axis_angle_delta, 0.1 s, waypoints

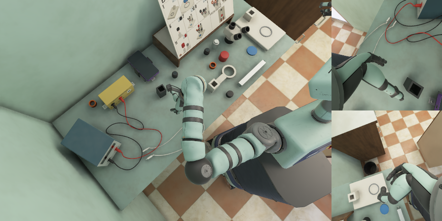R 529 -276 262, 72 35 -60, -27 -66 -70, 12, tips 14 22 91, 14 56 91, 5 37 62. L 444 468 120, 63 15 -76, 77 -23 60, 81, tips 12 11 103, 17 -88 105, 4 -89 105. Base. Camera 209 615 940, 24 -12 -96, -40 -91 1

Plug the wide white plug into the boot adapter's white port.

right position: 0.0 -0.1 0.0; rotation: 0.02 1.00 0.03 0.4; gripper: 1.3; thumb: 0.0 0.0 0.0; index: 0.0 0.0 0.0; middle: 0.0 0.0 0.0
left position: -0.3 0.3 0.0; rotation: 0.02 -0.53 -0.85 0.7; thumb: 0.0 -0.2 0.1; index: 0.0 0.2 0.0; middle: 0.0 0.2 0.0
base: 0.0 0.0 0.0
